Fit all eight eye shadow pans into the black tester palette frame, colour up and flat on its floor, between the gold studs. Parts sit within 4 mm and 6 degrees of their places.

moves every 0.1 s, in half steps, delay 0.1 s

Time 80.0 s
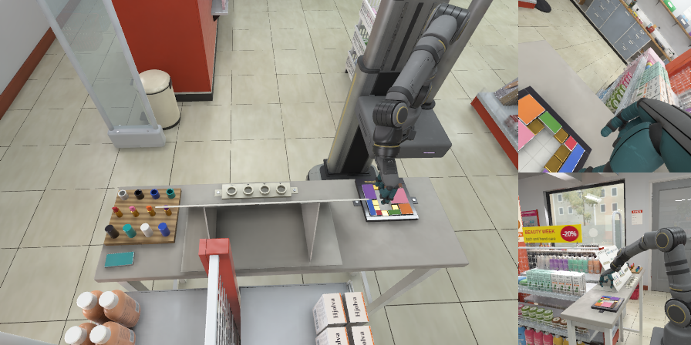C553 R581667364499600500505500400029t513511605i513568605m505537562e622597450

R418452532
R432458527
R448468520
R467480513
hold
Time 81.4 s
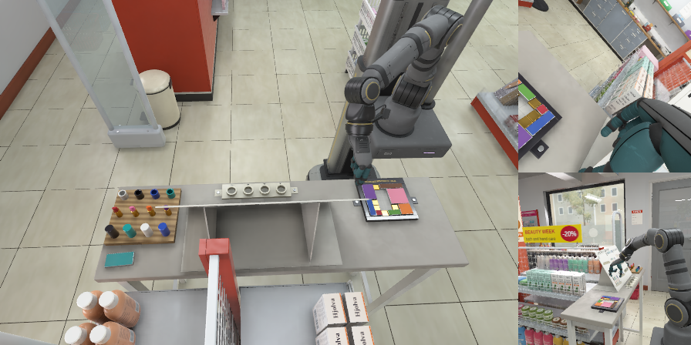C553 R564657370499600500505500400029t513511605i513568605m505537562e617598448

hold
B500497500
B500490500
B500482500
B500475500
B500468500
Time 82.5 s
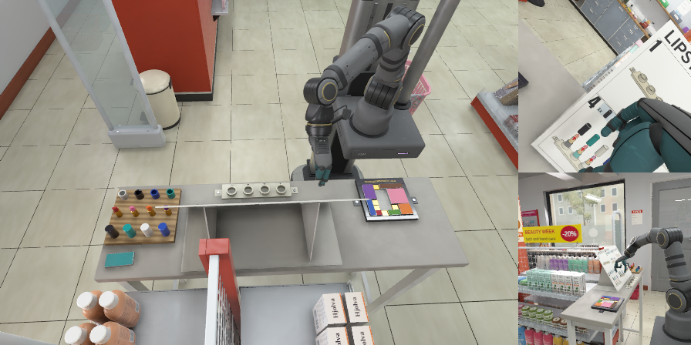C553 R537657369499600500505500400029t513511605i513568605m505537562e592598447

B500434500
B501431500
B501429501
B500427501
R498500499 B500425500
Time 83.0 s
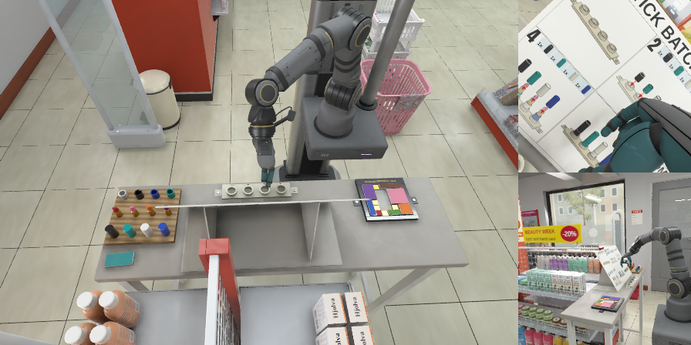C553 R501657367499600500506500400029t513511605i513568605m505537562e558598445

B500424500
B500425501
B500427501
B500429500
B500432500
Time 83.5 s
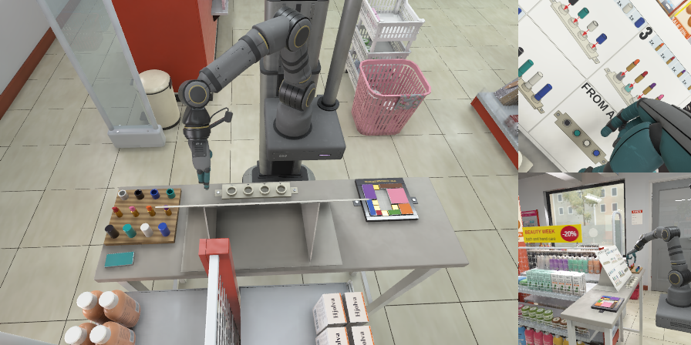C553 R462657366499600500506500400029t513511605i513568605m505537562e519598444

B500435500
B501439500
B501444501
B500450501
B500456500
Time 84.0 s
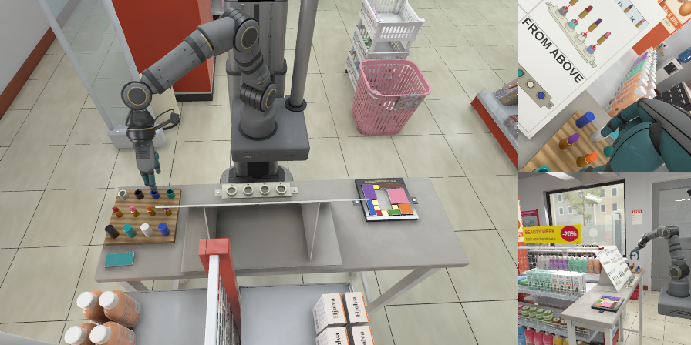C553 R430657364500600500506500400029t513511605i513568605m505537562e486598442

B500462500
B500468500
B500476500
B500484500
B500491500
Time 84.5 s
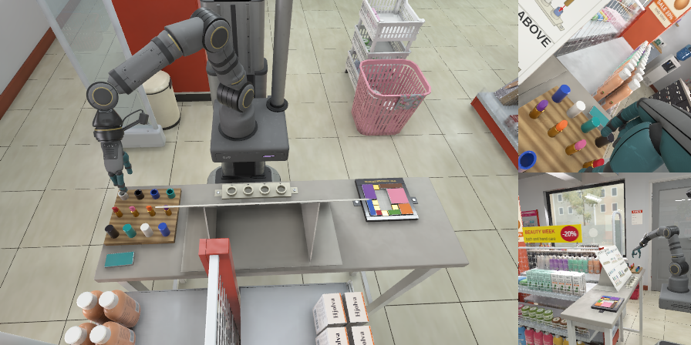C553 R413657363500600500506500400029t513511605i513568605m505537562e467598441

hold
hold
hold
R499490483
R497484463
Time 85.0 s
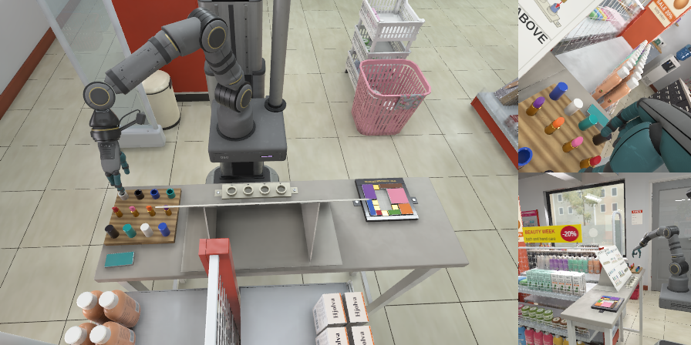C553 R412657363499600500506500400029t513511605i513568605m505537562e464598441

R496484432500498500500
R494490405
R492496381500496500500
R491500368
R492510362499496502500
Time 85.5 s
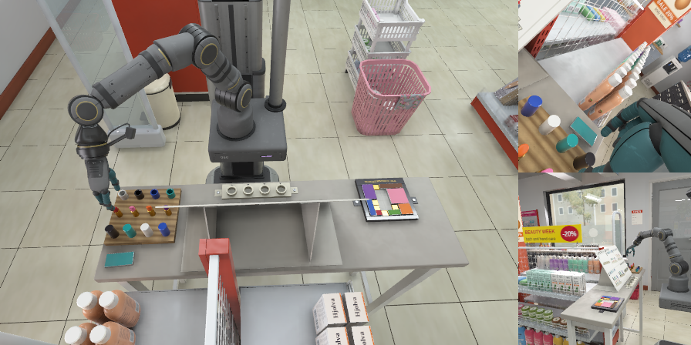C553 R411654345500600501508501400029t513511605i513568605m505537562e460603430

R492524369497496501500
R495560396497496501500
R496594430498496499500
R497612463497496501500
R498610485497496501500
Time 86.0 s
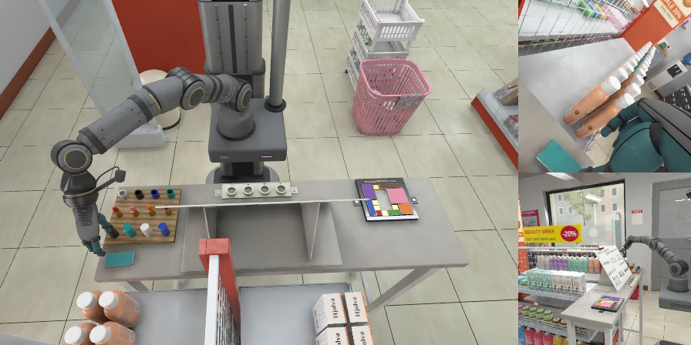C553 R410665322500600501511501401029t513511605i513568605m505537562e450621411

R499592497
R499570502
R500540500500500500500
hold
hold
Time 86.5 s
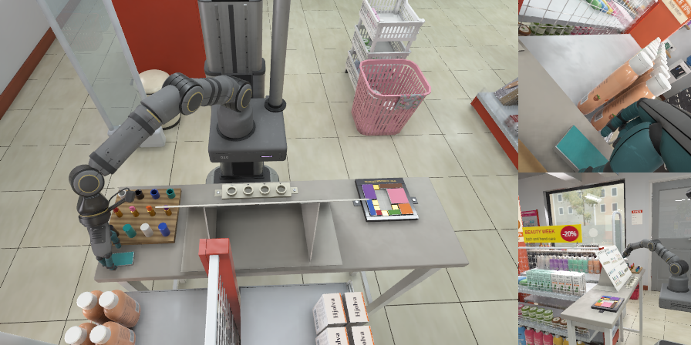C553 R409682321500600500512500401029t513511605i513568605m505537562e449624409

hold
hold
hold
R499498502
hold
hold
R499500502
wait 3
R499510497
R499522497
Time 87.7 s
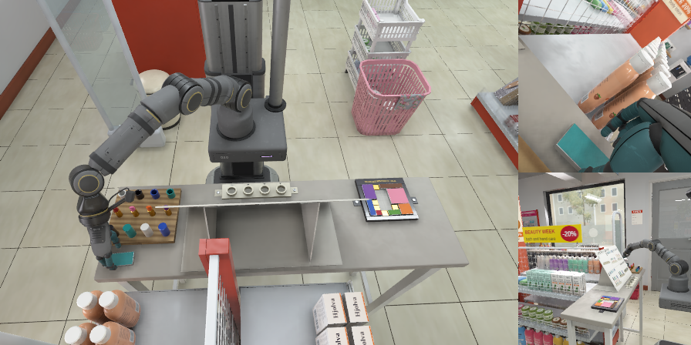C553 R409682321499600500512500401029t513511605i513568605m505537562e449624410

R499528497
R500524500
R500514500
hold
hold
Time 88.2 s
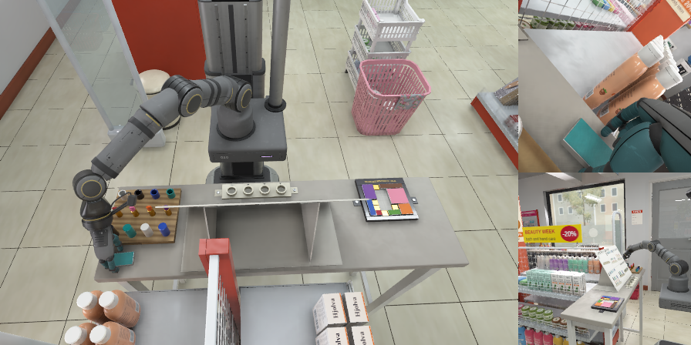C553 R409687321499600500512500401029t513511605i513568605m505537562e448625409

hold
Rt500504500i500497500
Rt500507500i500495500
hold
Rt500505500i500495500
Rt500505500i500495500
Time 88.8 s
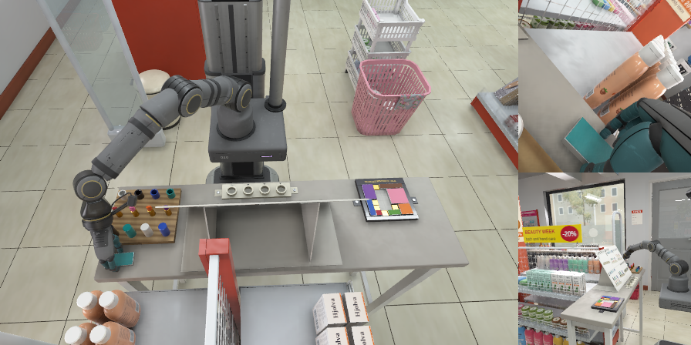C553 R409687321499600500512500401021t513517605i513564605m505537562e448625409

Rt500500499i500499500
Rt500504499i500496499m500500499
Ri501496499m500500497
R500498500t500505499
R500490500m500500497
R502476501i500496500m500500497
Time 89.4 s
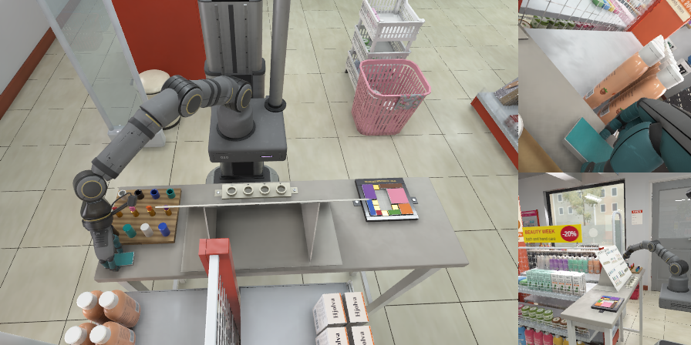C553 R409687321499600500512500401019t513517604i513562605m505537560e448625409

R505454503
R509432508
R516408519500496500500
R525390529500490500500
R531378537500482500500
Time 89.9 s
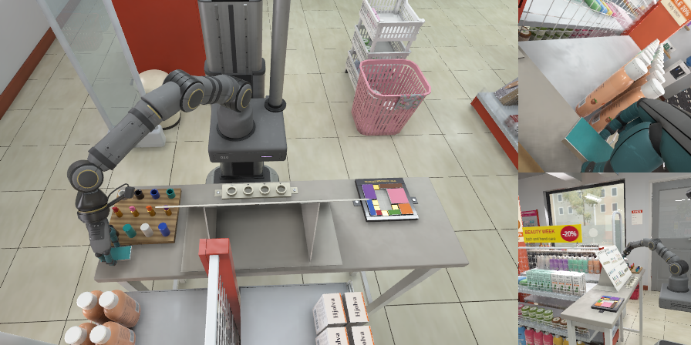C553 R410676322499600500513500401019t513518604i513562605m505537557e450621411

R535374542501476498500
R536372545501472498500
R538374546501470498500
R540374545502470501500
R545378546502470501500
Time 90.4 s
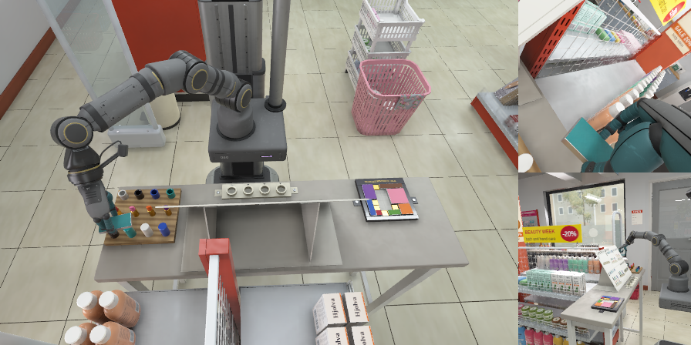C553 R418649331500600500529500404019t513518604i513562605m505537557e453613418

R566398545503470499500
R590424545501470498500
R614462539501468498500
R626492534501468498500
R634512529501468498500
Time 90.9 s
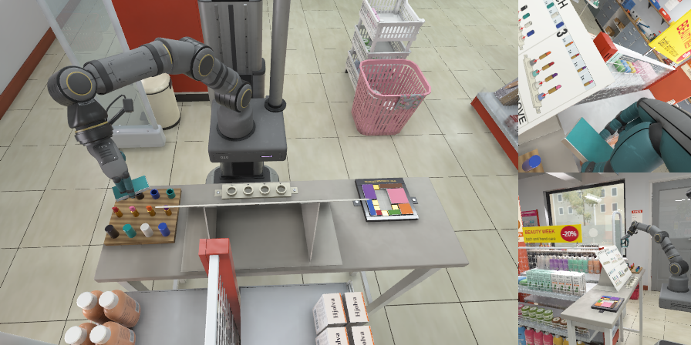C553 R433629341499600500550501413019t513518604i513562605m505537557e458606425

R634518529501470498500
R634518529500470500500
R632520528500470500500
R633520527500470500500
R633520527503470499500
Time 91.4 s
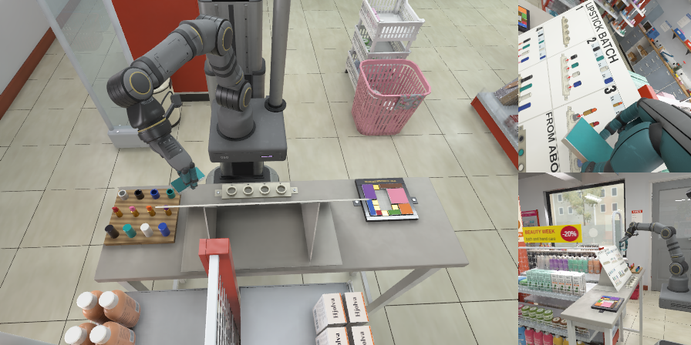C553 R463632348499600500569500427019t513518604i513562605m505537557e470598437

R633518527503470499500
R632518528501470498500
R632518528501470498500
R634518529501470498500
R633520527501470498500
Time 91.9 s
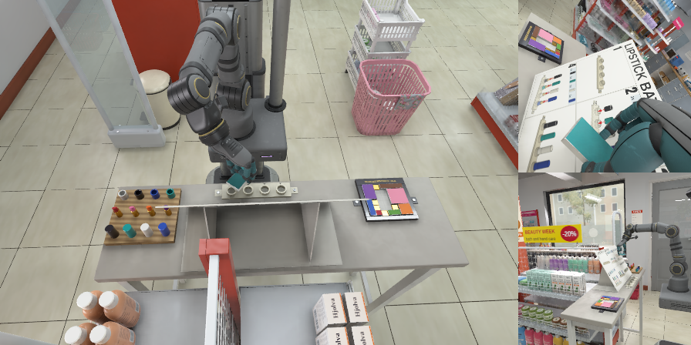C553 R492637354499600500583501445019t513518604i513562605m505537557e475596444

R632520528500470500500
R632518528500470500500
R632518528500470500500
R633520527501470498500
R632524526499470497500
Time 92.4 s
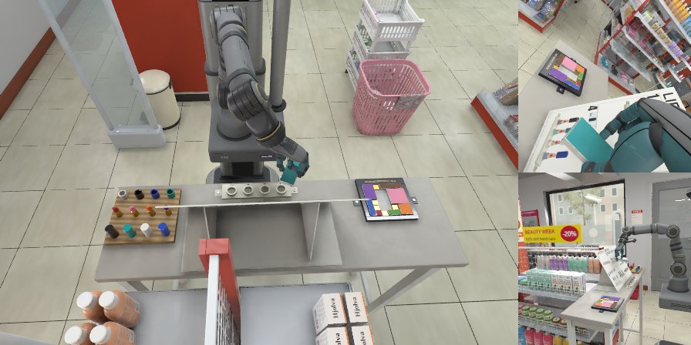C553 R522641361499600501594501465019t513518604i513562605m505537557e479596443

R629534522499470497500
R626546520499470497500
R620560514501472498500
R616570509500472500500
R612576507500472500500
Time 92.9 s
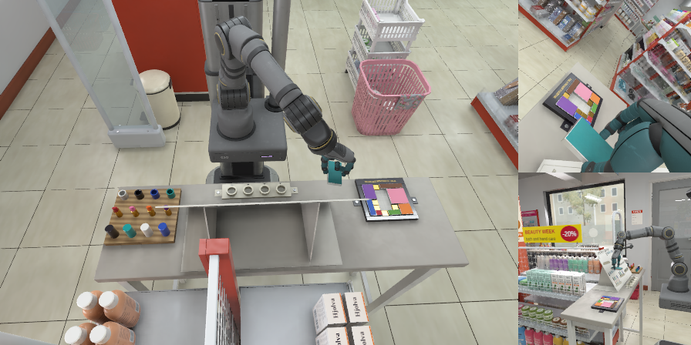C553 R550649366499600501599501487019t513518604i513562605m505537557e484600433

R612578507498474499500
R611580506499480497500e562550444
R611578506499488497500
R606578506
R597574505
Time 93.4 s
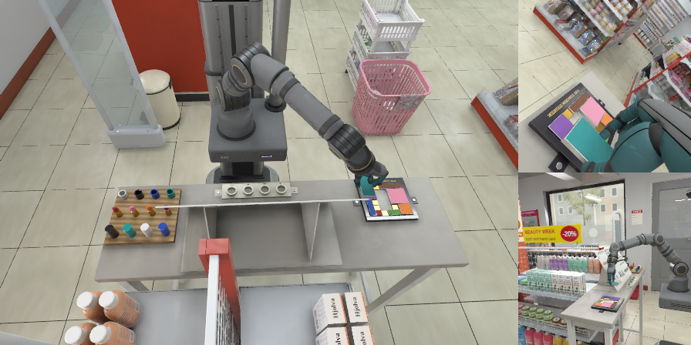C553 R576667368499600501600501505019t513518604i513562605m505537557e496610419

R578566503
R557554502
R533538499
R514524499
R504512498
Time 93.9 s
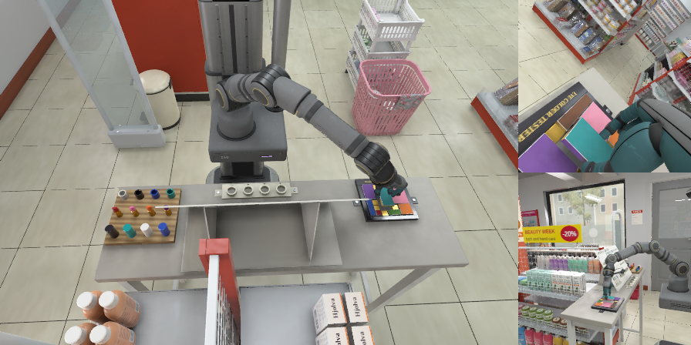C553 R592680369499600501600501506019t513518604i513562605m505537557e507620414

hold
hold
hold
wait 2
R496498500
hold
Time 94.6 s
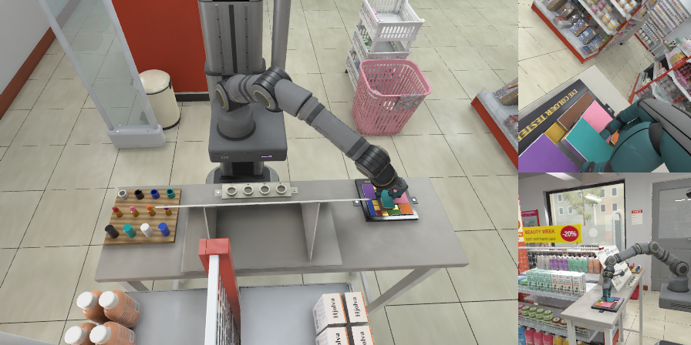C553 R593682369500600500600500505019t513518604i513562605m505537557e508621413

hold
R498498499
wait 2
R495500497
R495504497502500501500
R495506497
hold
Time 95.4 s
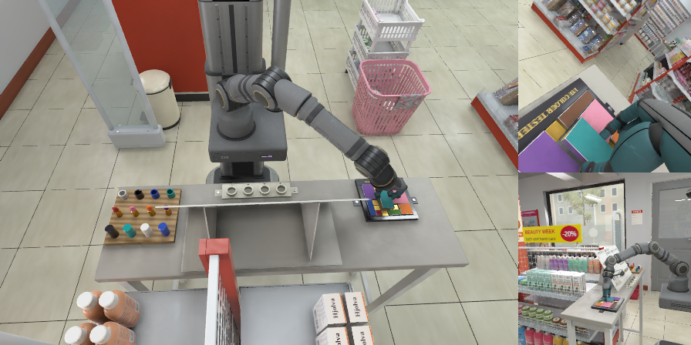C553 R592682369499600501600501505019t513518604i513562605m505537557e507621413

hold
R496504500500502500500
hold
hold
hold
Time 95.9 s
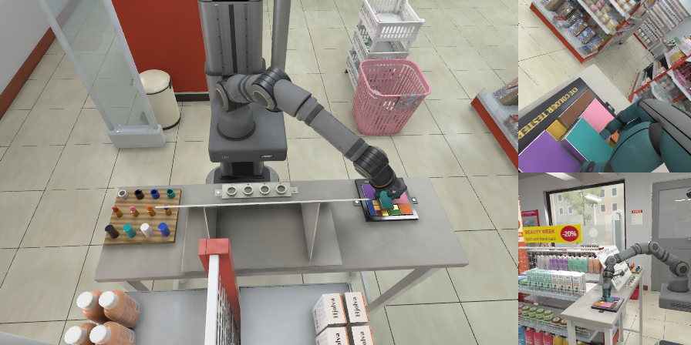C553 R592683368500600501600500505019t513518604i513563605m505537557e507621413

hold
R497502501
R497502501502500501500
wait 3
Rt500502500i500497500
Rt500499500i500499500
Ri500501500
Rt500498500i500502500
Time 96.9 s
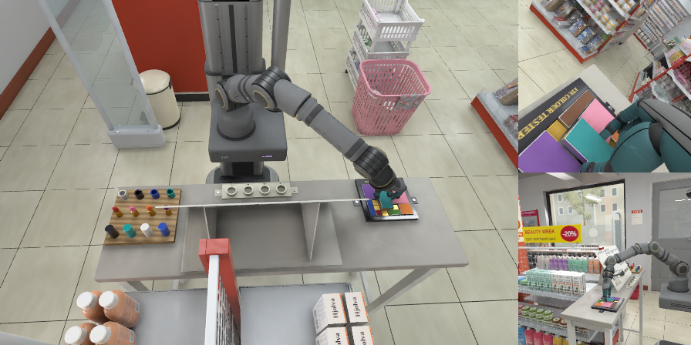C553 R592683369500600502600500504020t513517604i512563606m505537557e507621413

Rt500498500i500503500
Rt500497500i500504500
Ri500505500
Ri500505500
hold
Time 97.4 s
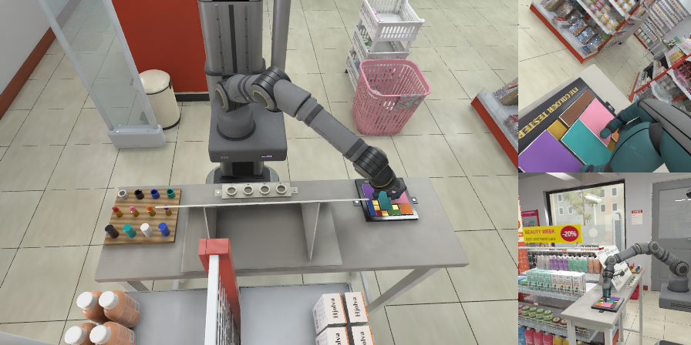C553 R592683369500600502600500504024t512514604i513566605m505537557e507621413

Ri500504500
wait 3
R499482502t500497500i500505500m500500501
R500462504t500490500i500511500m500500503
R499436518t500487500i500511500m500500504
R495422535i500506500
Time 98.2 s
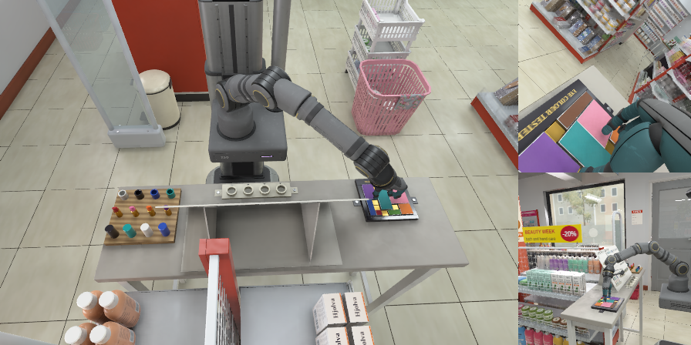C553 R592680369500600502600500505032t512511604i512573605m505537558e507621414

R494416557i500501500m500500502
R494416576498500499500
R494426583m500500501
R495434579
R494448564499498502500
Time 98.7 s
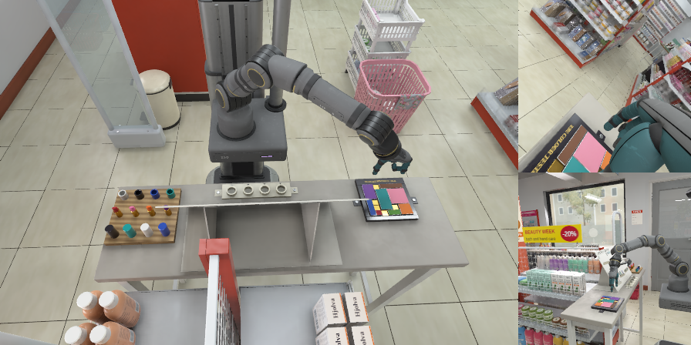C553 R592663381500600501600500504045t512500604i512579605m505536562e503610423

R496460549
R497476528
hold
hold
hold
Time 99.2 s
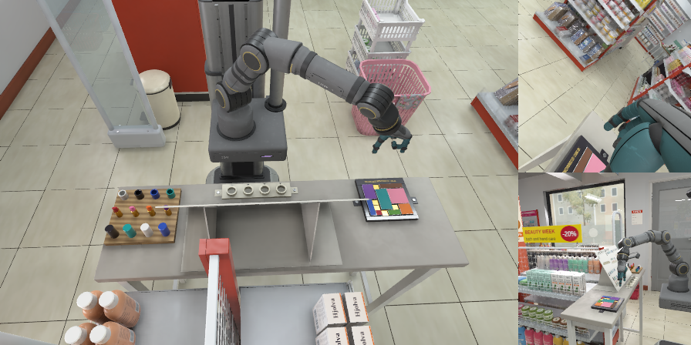C553 R591656391499600500600501505045t512500604i512579605m505537562e500605430

hold
hold
hold
hold
hold
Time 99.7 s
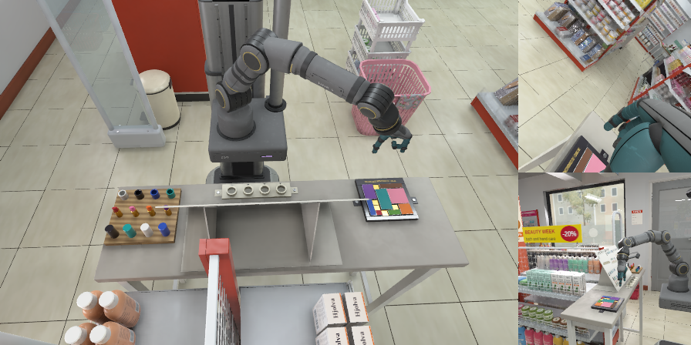C553 R591656391499600500600501505045t512500604i512579605m505537562e500605429

hold
hold
hold
hold
hold
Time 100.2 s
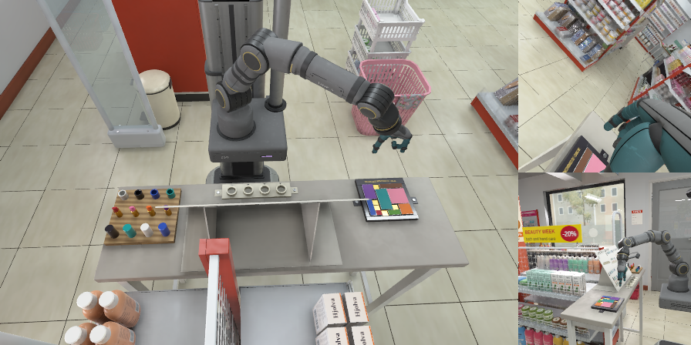C553 R591656391499600500600501505045t512500604i512579605m505537562e500605429

done
